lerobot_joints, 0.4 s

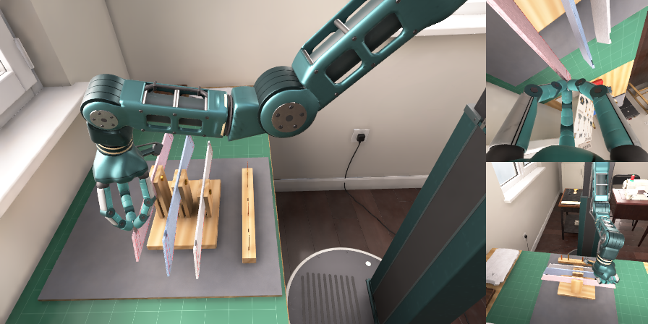R joints -12 39 64 -13 -87 -112, 594 144 192, -9 40 -91, -58 73 37, 2, tips 0 -9 152, 8 5 153, -9 5 152. Torso joints 756. Base. Camera 327 457 649, 10 -73 -68, -99 -11 -4
{"j1.pos": -11.8, "j2.pos": 38.9, "j3.pos": 64.1, "j4.pos": -12.8, "j5.pos": -87.3, "j6.pos": -112.3, "grip.pos": 1, "thumb_x.pos": 0.0, "thumb_y.pos": -8.8, "thumb_z.pos": 152.3, "index_x.pos": 8.0, "index_y.pos": 4.6, "index_z.pos": 152.9, "middle_x.pos": -8.7, "middle_y.pos": 5.0, "middle_z.pos": 152.0, "t1.pos": 755.6, "forward.pos": 0.0, "left.pos": 0.0, "turn_left.pos": 0.0}

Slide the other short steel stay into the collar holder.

{"j1.pos": -11.2, "j2.pos": 38.6, "j3.pos": 67.9, "j4.pos": -12.8, "j5.pos": -90.6, "j6.pos": -113.8, "grip.pos": 6, "thumb_x.pos": 0.0, "thumb_y.pos": -14.1, "thumb_z.pos": 152.4, "index_x.pos": 12.4, "index_y.pos": 7.1, "index_z.pos": 153.1, "middle_x.pos": -12.2, "middle_y.pos": 6.8, "middle_z.pos": 152.2, "t1.pos": 755.6, "forward.pos": 0.0, "left.pos": 0.0, "turn_left.pos": 0.0}
